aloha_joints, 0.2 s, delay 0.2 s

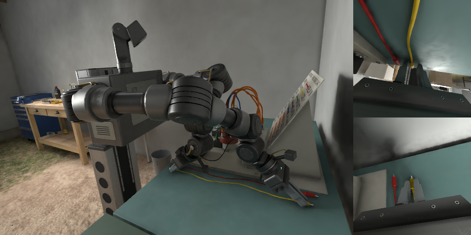R joints 93 3 -124 75 -50 -33 -11, 717 -83 816, 71 -7 -70, -9 -100 0, 11. L joints 97 -17 -123 93 -52 50 4, 261 -30 816, -68 21 -70, -29 -96 0, 25. Torso joints 661. Base. Camera 620 -661 1237, -44 86 -26, 90 43 -9
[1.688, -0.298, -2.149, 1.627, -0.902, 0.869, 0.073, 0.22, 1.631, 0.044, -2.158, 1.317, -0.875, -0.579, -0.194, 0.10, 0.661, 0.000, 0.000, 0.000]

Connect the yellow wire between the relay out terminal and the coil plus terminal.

[1.687, -0.298, -2.149, 1.627, -0.901, 0.866, 0.073, 0.00, 1.629, 0.045, -2.160, 1.313, -0.871, -0.575, -0.198, 0.00, 0.660, 0.000, 0.000, 0.000]
